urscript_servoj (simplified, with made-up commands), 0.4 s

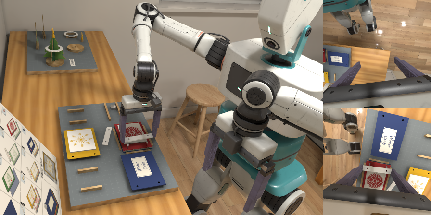R joints 114 58 -121 125 -85 74 -15, 366 -245 78, -1 0 -100, 98 -21 -1, 107. L joints 121 44 -97 108 -64 97 -116, 400 183 260, 0 0 -100, 0 100 0, 128. Torso joints 327. Base. Camera 872 478 792, -53 -65 -55, -82 56 12
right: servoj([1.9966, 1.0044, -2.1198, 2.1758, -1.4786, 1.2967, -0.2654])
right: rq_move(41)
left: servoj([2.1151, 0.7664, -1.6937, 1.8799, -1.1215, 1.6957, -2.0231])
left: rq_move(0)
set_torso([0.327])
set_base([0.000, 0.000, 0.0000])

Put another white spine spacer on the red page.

right: servoj([2.0067, 1.0151, -2.1401, 2.1776, -1.4919, 1.2855, -0.2168])
right: rq_move(51)
left: servoj([2.1122, 0.7671, -1.6958, 1.8831, -1.1249, 1.6923, -2.0221])
set_torso([0.329])
